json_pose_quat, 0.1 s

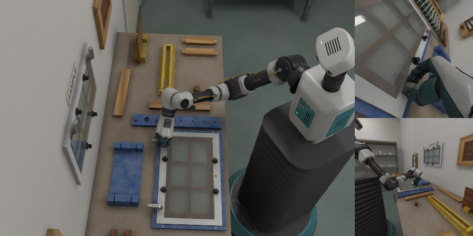R 513 -332 37, 20 -8 -98, 49 87 3, 20, tips 15 29 125, 23 65 125, 7 64 126, -10 40 66, -22 40 59. Base. Camera 971 553 1657, -29 -49 -82, -88 47 3
{"arm": {"position": [0.513, -0.332, 0.037], "rotation": [0.106, 0.254, 0.961, -0.013], "gripper": 0.020, "thumb": [0.015, 0.029, 0.125], "index": [0.023, 0.065, 0.125], "middle": [0.007, 0.064, 0.126], "ring": [-0.010, 0.040, 0.066], "little": [-0.022, 0.040, 0.059]}, "base": [0.000, 0.000, 0.000]}

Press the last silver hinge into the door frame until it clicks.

{"arm": {"position": [0.514, -0.331, 0.031], "ring": [-0.010, 0.041, 0.065], "little": [-0.021, 0.040, 0.059]}}
